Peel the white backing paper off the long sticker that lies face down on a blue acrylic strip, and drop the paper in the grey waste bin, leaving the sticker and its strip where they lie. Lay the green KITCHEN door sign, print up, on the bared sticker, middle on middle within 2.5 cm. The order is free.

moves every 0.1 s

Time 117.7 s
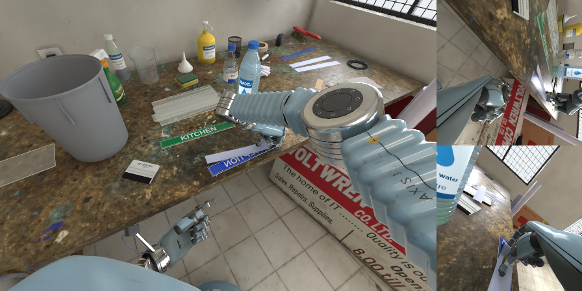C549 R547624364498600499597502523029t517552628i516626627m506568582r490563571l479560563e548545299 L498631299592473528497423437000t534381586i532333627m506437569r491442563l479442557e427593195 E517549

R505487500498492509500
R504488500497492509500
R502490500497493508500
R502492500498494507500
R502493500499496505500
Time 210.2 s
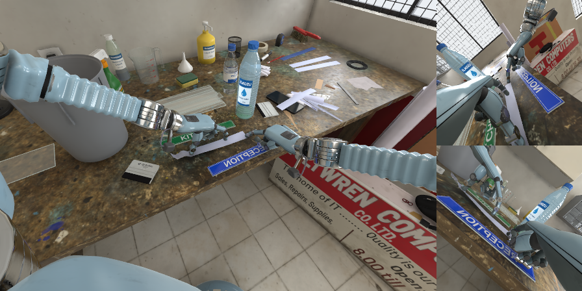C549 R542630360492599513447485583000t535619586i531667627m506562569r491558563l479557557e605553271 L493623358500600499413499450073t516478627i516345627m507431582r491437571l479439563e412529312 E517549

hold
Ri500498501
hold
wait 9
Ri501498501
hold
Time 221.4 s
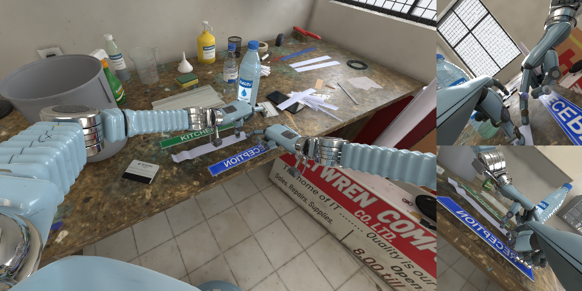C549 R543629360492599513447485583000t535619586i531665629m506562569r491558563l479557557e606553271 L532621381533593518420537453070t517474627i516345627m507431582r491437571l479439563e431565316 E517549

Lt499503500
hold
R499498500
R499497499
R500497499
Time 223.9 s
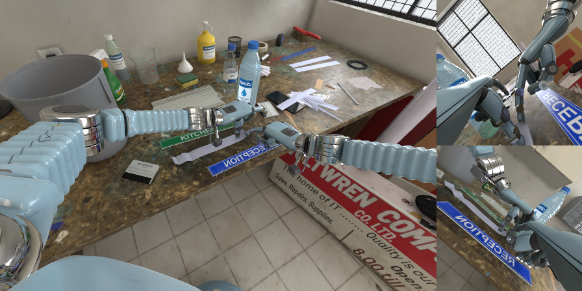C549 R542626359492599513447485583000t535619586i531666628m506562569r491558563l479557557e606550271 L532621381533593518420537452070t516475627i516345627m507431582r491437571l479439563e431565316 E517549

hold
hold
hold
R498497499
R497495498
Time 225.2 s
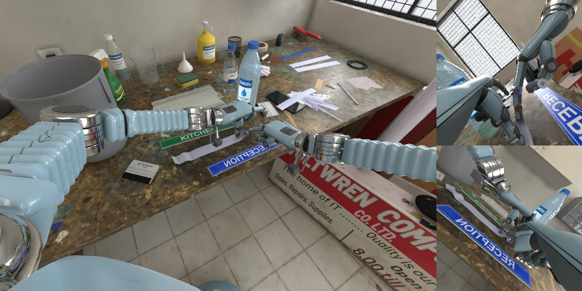C549 R540624358492599513447485583000t535619586i531666628m506562569r491558563l479557557e606549271 L532621381533593518420537453070t517475627i516345627m507431582r491437571l479439563e431565315 E517549

hold
hold
hold
R498498499
R496497498
R497497498
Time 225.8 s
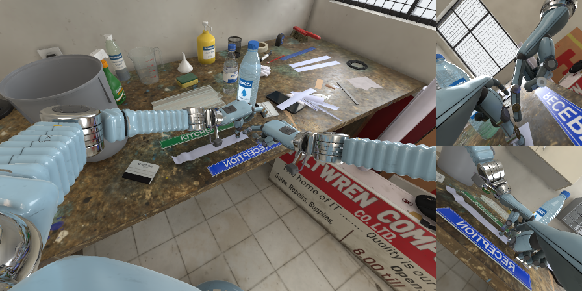C549 R539623358492599513447485583000t535619586i531666628m506562569r491558563l479557557e607549271 L532621381533593518420537453070t517475627i516345627m507431582r491437571l479439563e431565316 E517549

hold
hold
hold
R497499499
R496499498
R497499498
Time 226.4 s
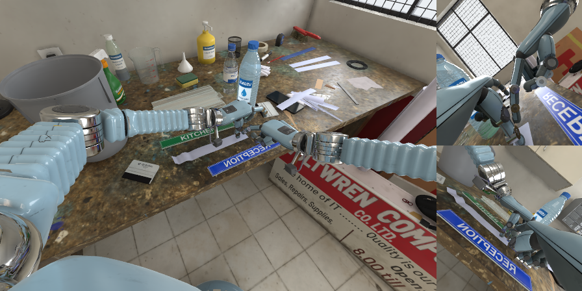C549 R538622357492599513447485583000t535619586i531666628m506562569r491558563l479557557e607549271 L532621381533593518420537453070t517475627i516345627m507431582r491437571l479439563e431565315 E517549

hold
hold
R503500505
R506501510
R507504512
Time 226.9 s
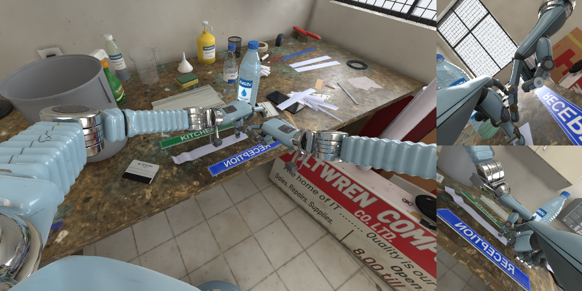C549 R539622360492599513447485583000t535619586i531666628m506562569r491558563l479557557e606548272 L532621381533593519420537453070t517475627i516345627m507431582r491437571l479439563e431565316 E517549

R507507510
R506507507
R504507505
R503507503
R502505501
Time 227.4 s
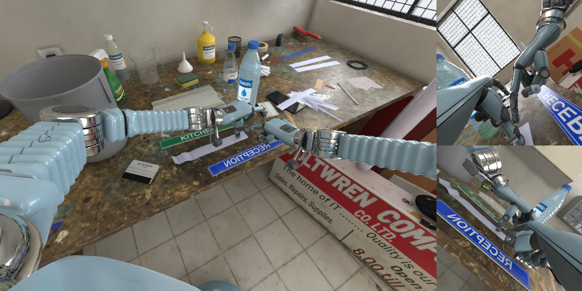C549 R542626363492599513447485583000t535619586i531666628m506562569r491558563l479557557e604550274 L532621381533593518420537452070t517475627i516345627m507431582r491437571l479439563e431565315 E517549

R501506500
R500507500
R500507500
R500505500
hold
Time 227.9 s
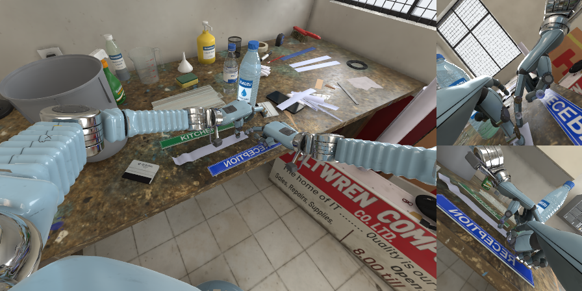C549 R542630364492599513447485583000t535619586i532667627m506562569r491558563l479557557e603553274 L532621381533593519420537453070t517475627i516345627m507431582r491437571l479439563e431565316 E517549

hold
hold
hold
hold
R498501499i501499500
hold
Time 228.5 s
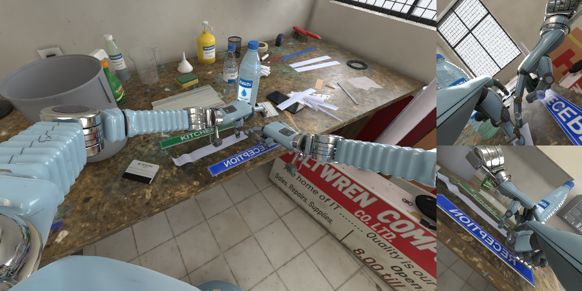C549 R542630364492599513447485583000t535619586i532668627m506562569r491558563l479557557e603553274 L532621381533593519420537453070t517475627i516345627m507431582r491437571l479439563e431565316 E517549

R498500499
Ri500498501
Ri500498502
hold
hold
R498501498i500498501
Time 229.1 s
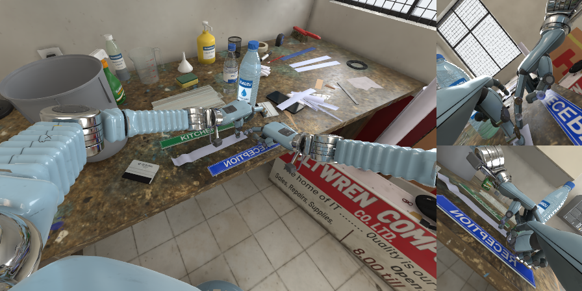C549 R541630363492599513447485583000t535619586i532667627m506562569r491558563l479557557e603553274 L532621381533593519420537453070t517475627i516345627m507431582r491437571l479439563e431565316 E517549

R496501497
hold
Ri499497501
hold
hold
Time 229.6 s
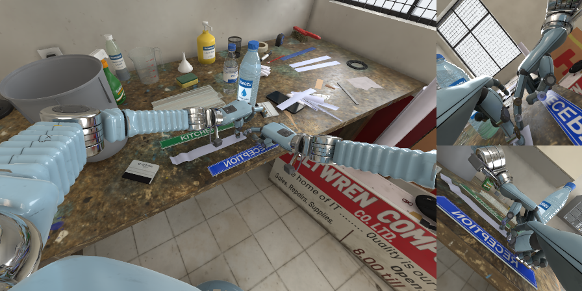C549 R540630363492599513447485583000t535619586i531666627m506562569r491558563l479557557e603554273 L532621381533593518420537453070t517475627i516345627m507431582r491437571l479439563e431565316 E517549

hold
Ri500498502
hold
R498500499
R496501498
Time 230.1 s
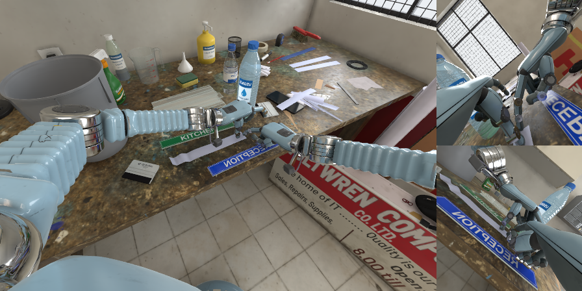C549 R540630363492599513447484583000t535619586i531666627m506562569r491558563l479557557e603554273 L532621381533593519420537453070t517475627i516345627m507431582r491437571l479439563e431565316 E517549

R495501497
R496501497i501499501
hold
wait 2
R499501499i500498501
R498501499 Lt499504499
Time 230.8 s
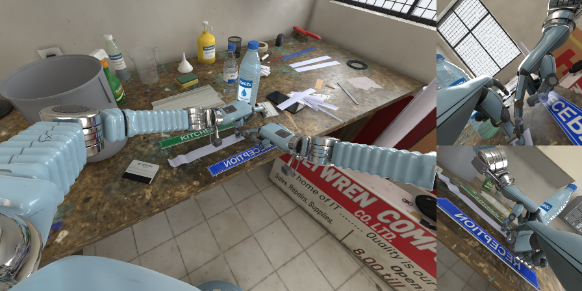C549 R539630362492599513447484583000t535619586i532667627m506562569r491558563l479557557e603555273 L532621381533593518420537453070t517475627i516345627m507431582r491437571l479439563e431565316 E517549

R497501498
R496501498 Lt499504499
R497501498i500497501
R497501498i501497501 Lt500502499
hold
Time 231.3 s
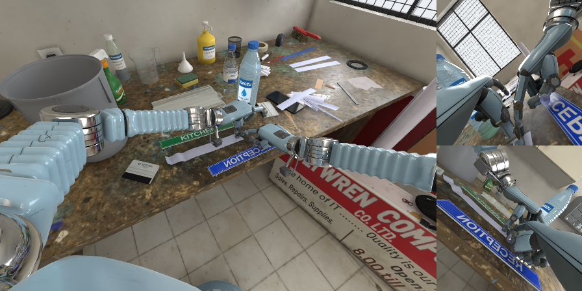C549 R537630361492599513447484583000t535619586i531667627m506562569r491558563l479557557e603555273 L532621381533593518420537453073t516477626i516345627m507431582r491437571l479439563e431565316 E517549

Lt500501500
hold
hold
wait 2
Ri499498502
hold
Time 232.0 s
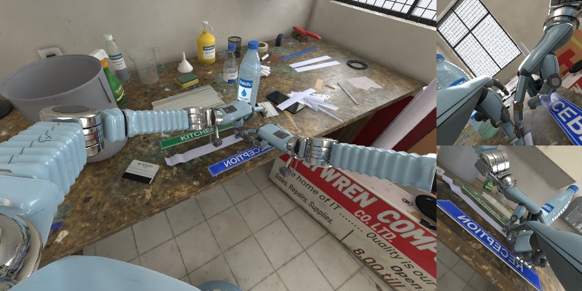C549 R537630361492599513447484583000t535619586i532667627m506562569r491558563l479557557e603555273 L532621381533593519420537453073t516478627i516345627m507431582r491437571l479439563e431565316 E517549

L498498499
L497496498
L497496498498500504500
L498498498495500509500
L497502498493500512500t500499500
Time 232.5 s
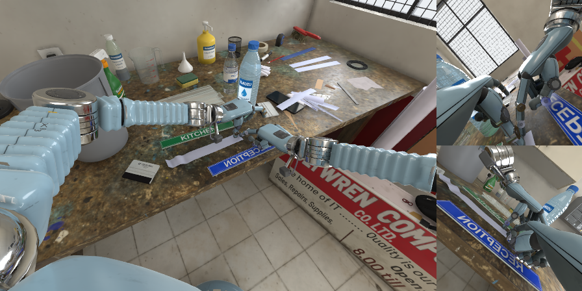C549 R537630361492599513447484583000t535619586i532667627m506562569r491558563l479557557e603555273 L530620380525596514418528451073t516478627i516345627m507431582r491437571l479439563e431558318 E517549

L496506497492500512500
L497509498493500512500
L499511499494500511500
L500509500496500507500t500501500
L500506501
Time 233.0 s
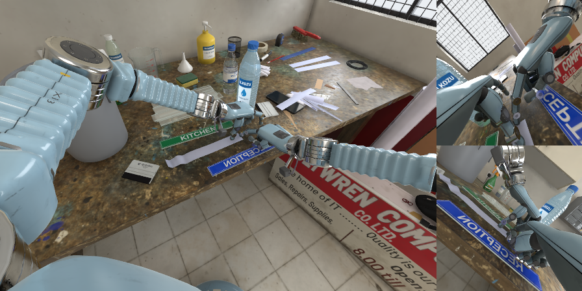C549 R537630361492599513447484583000t535619586i532667627m506562569r491558563l479557557e603555273 L528625379508600504415509449072t516477627i516345627m507431582r491437571l479439563e441541325 E517549

L500504500
L500503500
hold
Ri500497501
hold
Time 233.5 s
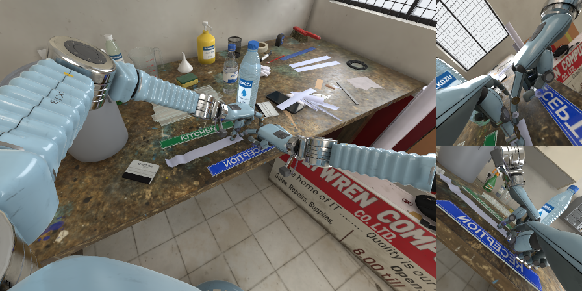C549 R537630361492599513447484583000t535619586i532667627m506562569r491558563l479557557e603555273 L528626379508600504415508449073t516478627i516345627m507431582r491437571l479439563e442541325 E517549

hold
Lt501499499
hold
Lt501500499
R499501499
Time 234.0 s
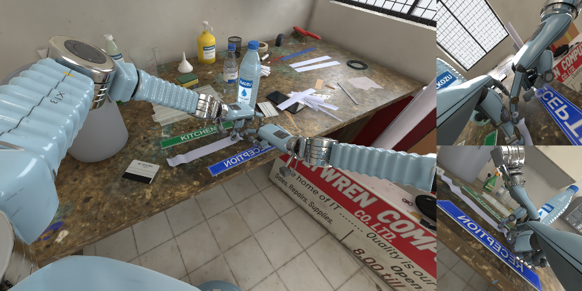C549 R537630361492599513447484583000t535619586i532666627m506562569r491558563l479557557e603555273 L528626379507600504415508449070t517475626i516345627m507431582r491437571l479439563e442541325 E517549

R498501499i500498501 L500501500
R498501499 Lt499504499
Lt499505499
Ri500499502 Lt499506499
hold
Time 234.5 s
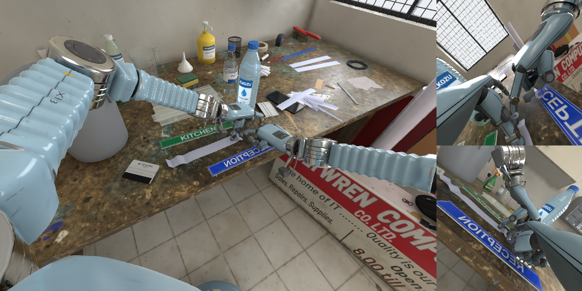C549 R536630361492599513447484583000t535619586i532667627m506562569r491558563l479557557e603556273 L528626379507600504415508449073t516478626i516345627m507431582r491437571l479439563e442541325 E517549

hold
Lt500502499
Ri500497501
Lt500501499
R499501499
R497501498e499497502
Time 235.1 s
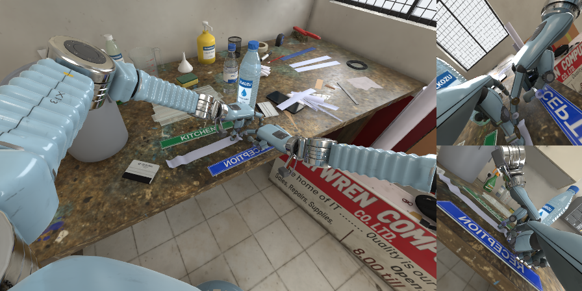C549 R536630361492599513447484583000t535619586i532667627m506562569r491558563l479557557e603556273 L528626379507600504415508449071t516476627i516345627m507431582r491437571l479439563e442541325 E517549

R496501498e498497503
Re499498502
Ri501498501 Lt499506497
hold
R500501500 Lt499507497
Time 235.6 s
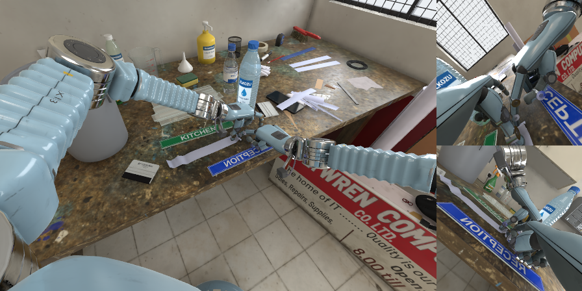C549 R535630360492599513447484583000t535619586i532667627m506562569r491558563l479557557e603556273 L528626379507600504415508449071t516475626i516345627m507431582r491437571l479439563e442541325 E517549

hold
hold
hold
R499501499i500497502 Lt500502499
R497501498 Lt500503499
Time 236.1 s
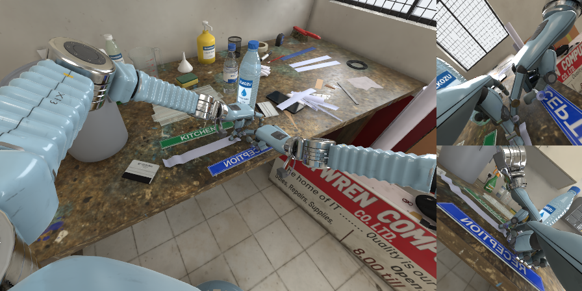C549 R535630360492599513447484583000t535619586i533667627m506562569r491558563l479557557e603556273 L528626379508600504415509449078t516482624i516345627m507431582r491437571l479439563e442541325 E517549

R496501498
R497501498i499497502 Lt500496502
Lt500494503
R499501499 Lt500495502
Lt500498500
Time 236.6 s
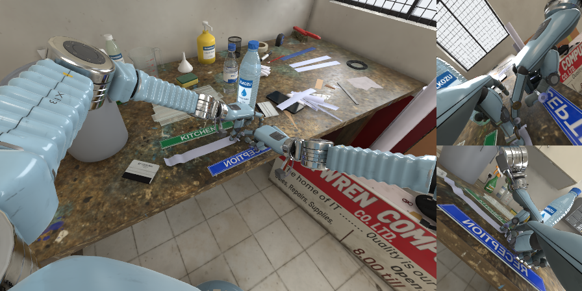C549 R534630359492599513447484583000t535619586i531667627m506562569r491558563l479557557e603556273 L528626379508600504415509449074t516479626i516345627m507431582r491437571l479439563e442541325 E517549

Lt501498500
Lt501498500
hold
Ri501498501
Lt500501500
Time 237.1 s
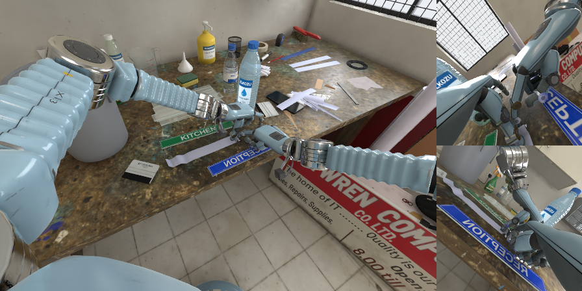C549 R534629359492599513447484583000t535619586i531666627m506562569r491558563l479557557e603556273 L528626379507600504415508449071t517476626i516345627m507431582r491437571l479439563e442541325 E517549

hold
R498502498i501499501 Lt500502500
R497501498
R496501498
R497501498
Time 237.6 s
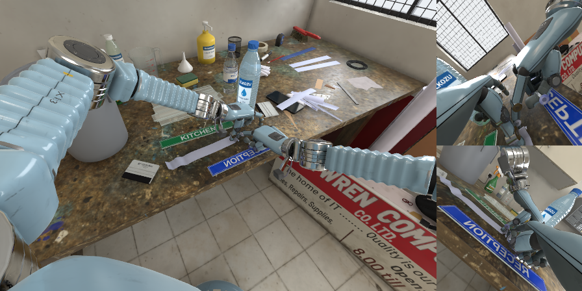C549 R533630359492599513447484583000t535619586i531667627m506562569r491558563l479557557e603557273 L528626379507600504415508449074t516478626i516345627m507431582r491437571l479439563e442541325 E517549

hold
Lt500499500
hold
Lt500498500
hold
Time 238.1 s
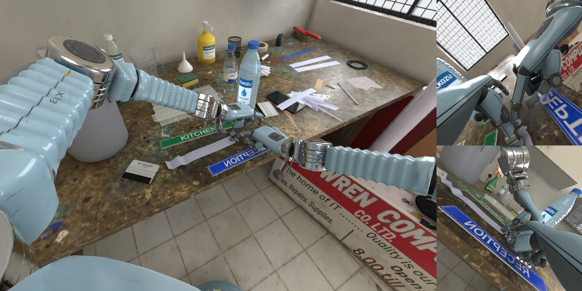C549 R533629359492599513447484584000t535619586i531667627m506562569r491558563l479557557e603557273 L528626379507600504415508449073t516477626i516345627m507431582r491437571l479439563e442541325 E517549

hold
Ri502497501
Lt500501500
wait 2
Ri502498501
hold
R498501499
R497501498
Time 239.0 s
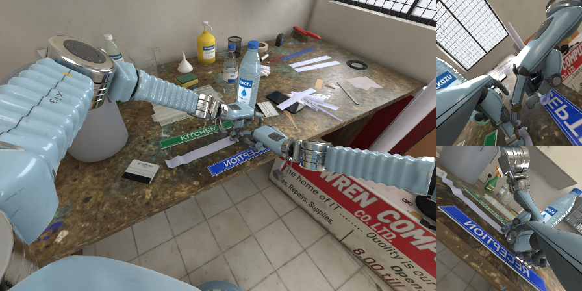C549 R532629358492599513447484584000t535619586i532667627m506562569r491558563l479557557e603557273 L528626379507600504415508449073t516478626i516345627m507431582r491437571l479439563e442541325 E517549

R495501498
R496501498
hold
hold
Ri502498502
hold
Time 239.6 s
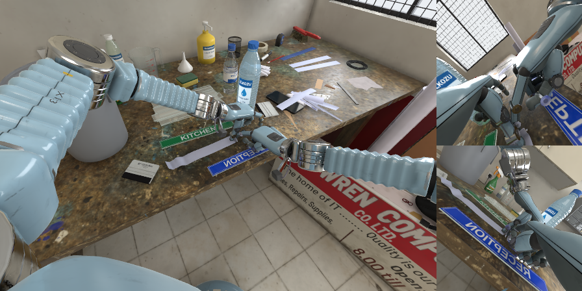C549 R532629358492599514447484584000t535619586i532667627m506562569r491558563l479557557e603557273 L528626379507600504415508449073t516478626i516345627m507431582r491437571l479439563e442541325 E517549

hold
Lt500499500
hold
R500501500
R501500501i502497501
R502499501
R503499501
R502499501i501498501
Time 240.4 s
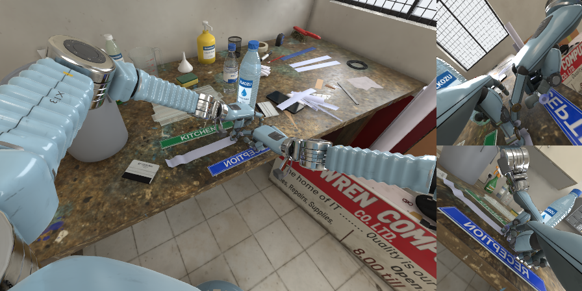C549 R533629358492599513447485584000t535619586i533666628m506562569r491558563l479557557e603556273 L528626379507600504415508449072t516476626i516345627m507431582r491437571l479439563e442541325 E517549

Lt500501500
Ri500499501
R500500500
Ri499500500
R501500500
R502499501i500501499
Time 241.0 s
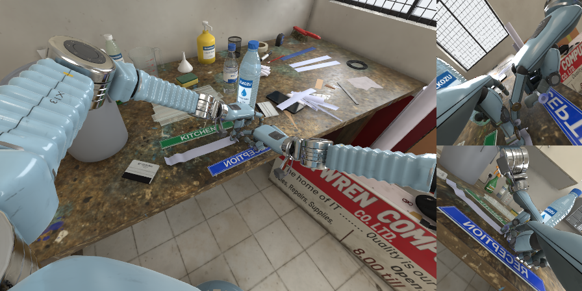C549 R533629359492599513447485583000t535619586i532665628m506562569r491558563l479557557e603555273 L528626379507600504415508449073t516478626i516345627m507431582r491437571l479439563e442541325 E517549

R504498502
hold
Ri500501500
hold
hold
R502499501 Lt499499500
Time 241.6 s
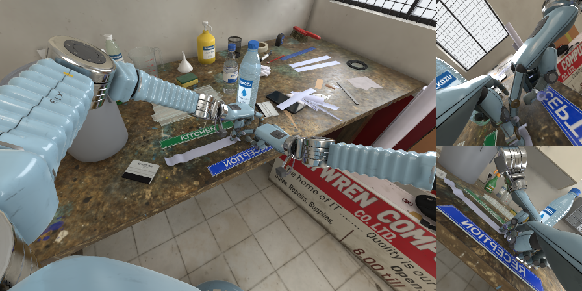C549 R534628359492599513447485583000t535619586i532667627m506562569r491558563l479557557e603554273 L528626379507600504415508449073t516478626i516345627m507431582r491437571l479439563e442541325 E517549

R504498502
hold
R501499500
hold
hold
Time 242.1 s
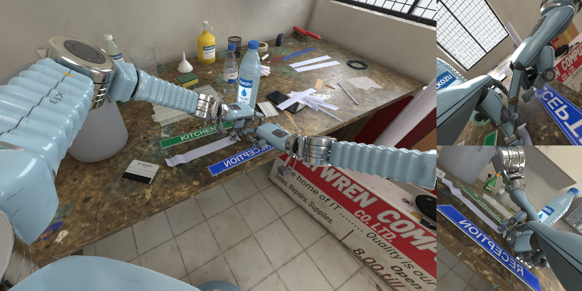C549 R535628360492599513447485583000t535619586i532667627m506562569r491558563l479557557e603553273 L528626379507600504415508449072t516477626i516345627m507431582r491437571l479439563e442541325 E517549

R498496504 Lt501500500
R496493508
R493495507
R492500504
R495501502 Lt500501500
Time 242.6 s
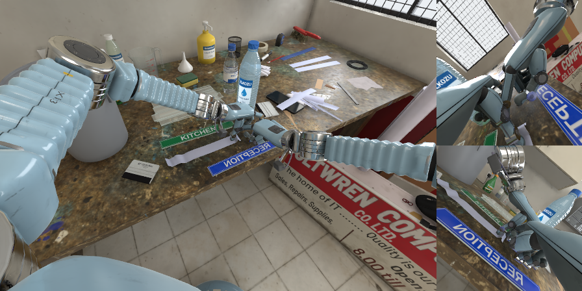C549 R533626363492599513447485583000t535619586i532667628m506562569r491558563l479557557e601552276 L528626379507600504415508449072t516477626i516345627m507431582r491437571l479439563e442541325 E517549

hold
Ri500500499
hold
Ri500501499
R501499496
R504498492
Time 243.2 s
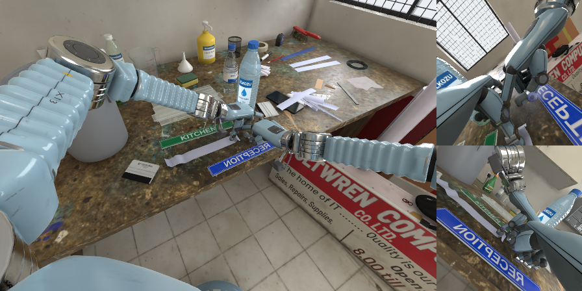C549 R533626362492599513447485583000t535619586i531666627m506562569r491558563l479557557e601552276 L528626379508600504415508449073t516478626i516345627m507431582r491437571l479439563e442541325 E517549

R505499490i501502499
R505501490
R505503490i501500500
R504503491i500499501
R503505493
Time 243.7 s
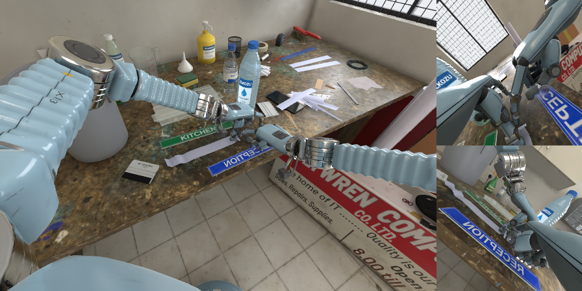C549 R535627357492599513447485583000t535619586i532667627m506562569r491558563l479557557e605554271 L528626379507600504415508449073t516478626i516345627m507431582r491437571l479439563e442541325 E517549

R501506496
R500505499
R500504500 Lt501499500
hold
hold
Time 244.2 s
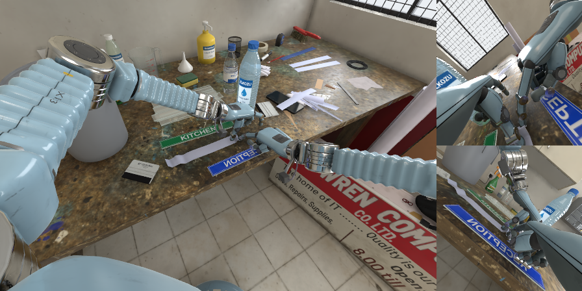C549 R535629356492599513447485583000t535619586i532667627m506562569r491558563l479557557e605556270 L528626379507600504415508449072t517477626i516345627m507431582r491437571l479439563e442541325 E517549

hold
L500497500
L500493500
L502492502
L503493503t499501500
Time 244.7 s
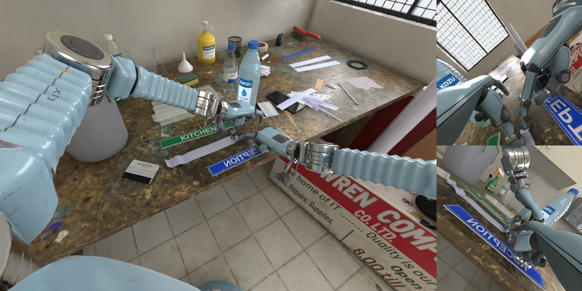C549 R535629356492599513447485583000t535619586i532667627m506562569r491558563l479557557e605556270 L529623379508600504415509449072t517476626i516345627m507431582r491437571l479439563e442539325 E517549

Ri500500499 L504495503
L505498503
L504499502
L503499502
Ri500500501
